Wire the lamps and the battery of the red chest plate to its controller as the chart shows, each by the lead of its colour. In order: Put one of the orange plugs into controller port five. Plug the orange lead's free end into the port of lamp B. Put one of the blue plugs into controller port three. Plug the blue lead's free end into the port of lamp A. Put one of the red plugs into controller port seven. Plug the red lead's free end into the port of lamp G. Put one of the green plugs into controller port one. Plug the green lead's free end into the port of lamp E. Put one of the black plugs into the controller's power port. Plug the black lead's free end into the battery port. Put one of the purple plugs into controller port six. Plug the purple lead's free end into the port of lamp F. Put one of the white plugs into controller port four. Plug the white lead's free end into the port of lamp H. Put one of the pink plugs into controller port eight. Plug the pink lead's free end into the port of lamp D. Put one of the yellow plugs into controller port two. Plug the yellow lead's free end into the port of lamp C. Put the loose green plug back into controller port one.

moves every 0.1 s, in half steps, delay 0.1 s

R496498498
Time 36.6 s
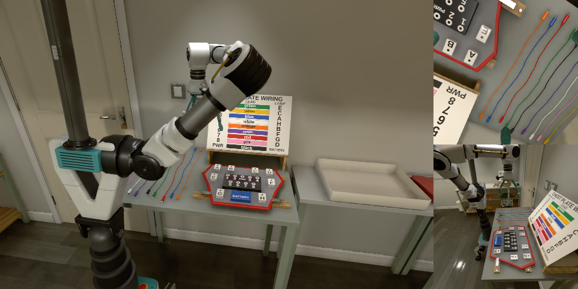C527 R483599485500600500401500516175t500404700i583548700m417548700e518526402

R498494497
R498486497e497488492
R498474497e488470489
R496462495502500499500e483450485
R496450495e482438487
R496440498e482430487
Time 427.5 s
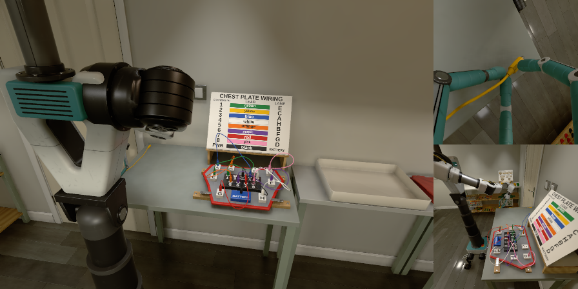C527 R384665473493586450409475468011t500494699i519511702m494503700e453581446

Ri494496499
Ri494496499
Ri494497499
Ri494497499
Ri494497499
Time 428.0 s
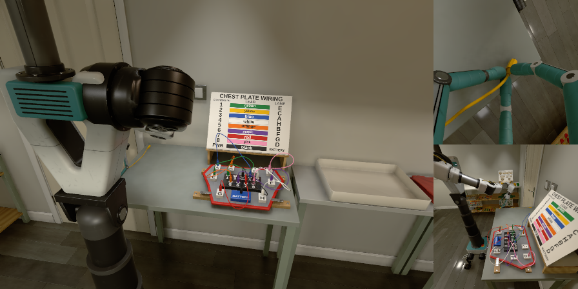C527 R384665473493586450409475468005t500493699i511506700m494503700e453581446

Ri494497499
Ri494496499m502500500
Ri493495498
Rt500501500m504501499
R500488497t500502500
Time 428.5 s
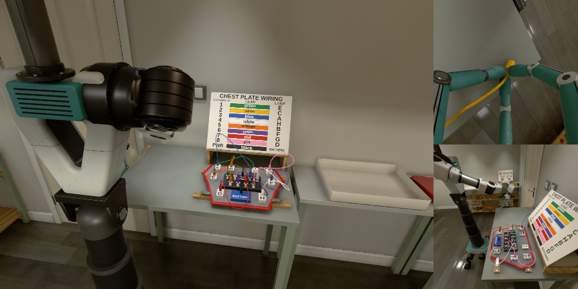C527 R384665473493586450409475468003t500493700i508505701m493503700e453581446

R502478496t500503500m506501498
R518460493m506501498
R537448489t500503499e571496518
R569438481t500503498m506500498e607500519
R594434476e632502515
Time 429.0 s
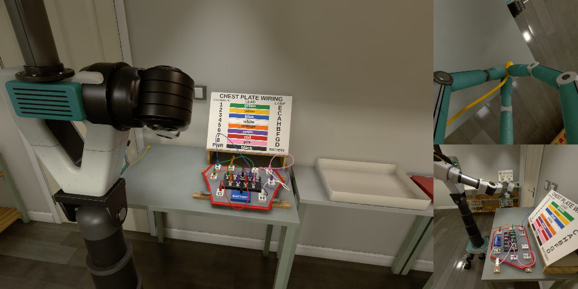C527 R388658472493587451409475468003t500494700i509505701m495504700e463581448

R617434473501498502500e647502508
R631436478502492503500e654482507
R641440487508484507500e657462505
R649444501510476510500e650456498
R654446510513470513500e647458485
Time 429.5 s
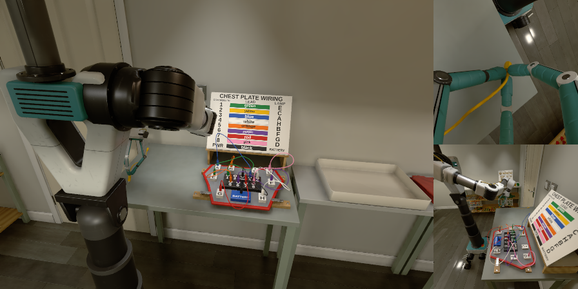C527 R414647469494589454412474461002t500494699i509504701m495505699e494577449

R656448516516466513500e641462475
R657448518518464513500e635462467
R659450519518462513500e628460459
R659450519517462512500
R657450521519462511500
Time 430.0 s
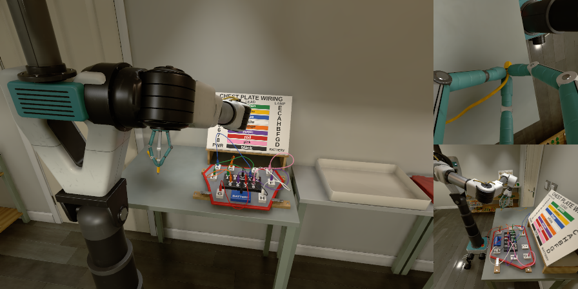C527 R445637474494593464427472438002t500494699i509504701m495505699e521570442

R657450521517462509500
R659452519519460508500
R659458519519460508500
R661464520520460509500
R663472521520458509500
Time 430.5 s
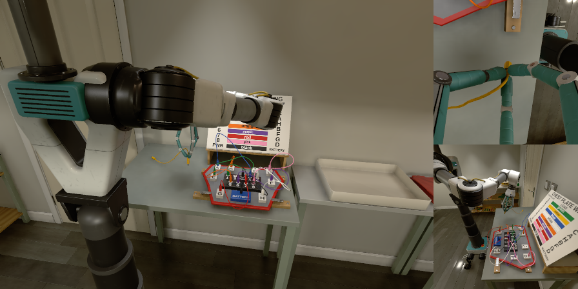C527 R477629479496597475448477418002t500494699i509504701m495505699e542562429

R664478520520458509500
R664484520520456509500e580464408
R664488520522458508500
R653500519519460508500
R638516516516466508500
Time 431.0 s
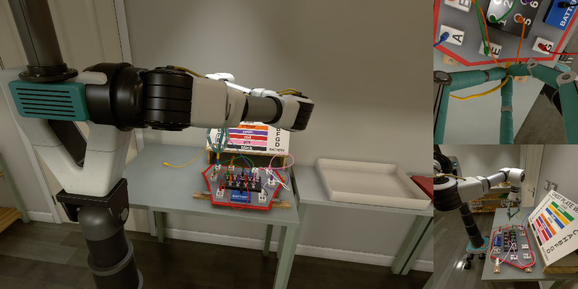C527 R510627484494599488475486404002t500494699i509504701m495505699e558556412

R604546512509476508500
R572572510503484508500
R538588506498492507500
R519586505497496505500
R508572501
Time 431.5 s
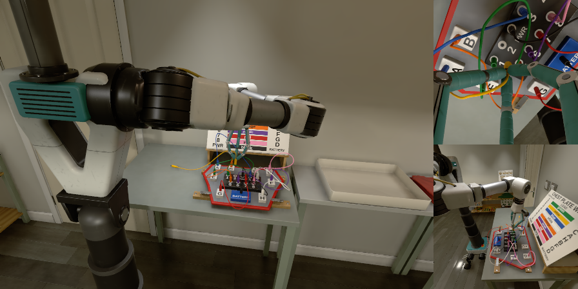C527 R525640487489599489487487402002t500494699i509504701m495505699e559559407

R502552499498500501500
R500530497
hold
hold
hold
